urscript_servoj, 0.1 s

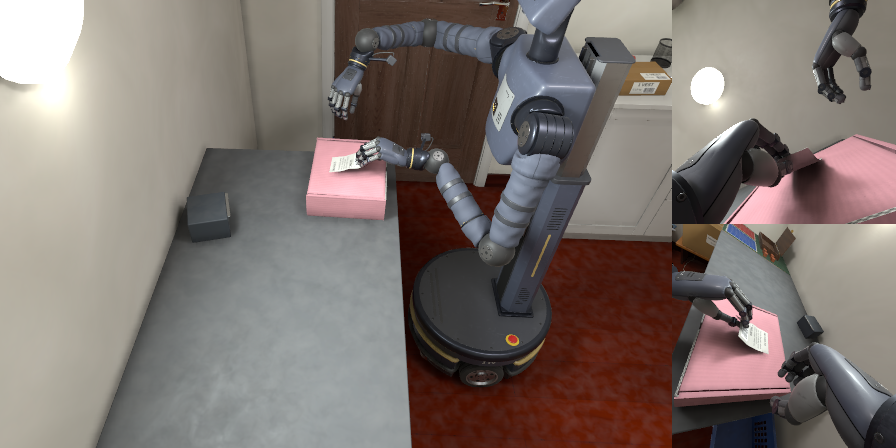R joints 70 51 -64 104 87 -63 -11, 545 -146 977, 4 6 -100, 52 85 7, 30, tips 15 25 124, 21 69 125, 4 70 125, -12 70 122, -27 72 109. L joints 7 15 -53 121 -62 -57 72, 497 12 923, 82 -13 -56, -57 -6 -82, 0, tips 15 -43 123, 20 -54 125, 4 -55 125, -12 -50 121, -28 -52 109. Torso joints 664. Base. Camera 518 1270 1879, 3 -71 -70, -100 -5 1
servoj([1.2295, 0.8857, -1.1191, 1.8113, 1.5196, -1.0916, -0.1833]) # right
rq_move(175) # right
set_thumb([0.015, 0.025, 0.124]) # right
set_index([0.021, 0.069, 0.125]) # right
set_middle([0.004, 0.070, 0.125]) # right
set_ring([-0.012, 0.070, 0.122]) # right
set_little([-0.027, 0.072, 0.109]) # right
servoj([0.1303, 0.2662, -0.9244, 2.1035, -1.0825, -0.9942, 1.2632]) # left
rq_move(255) # left
set_thumb([0.015, -0.043, 0.123]) # left
set_index([0.020, -0.054, 0.125]) # left
set_middle([0.004, -0.055, 0.125]) # left
set_ring([-0.012, -0.050, 0.121]) # left
set_little([-0.028, -0.052, 0.109]) # left
set_torso([0.664])
set_base([0.000, 0.000, 0.0000])

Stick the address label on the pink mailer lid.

rq_move(176) # right
set_thumb([0.015, 0.024, 0.124]) # right
set_index([0.021, 0.070, 0.125]) # right
servoj([0.1197, 0.2678, -0.9268, 2.0915, -1.1024, -0.9871, 1.2830]) # left
set_thumb([0.016, -0.049, 0.122]) # left
set_index([0.020, -0.047, 0.122]) # left
set_middle([0.004, -0.051, 0.123]) # left
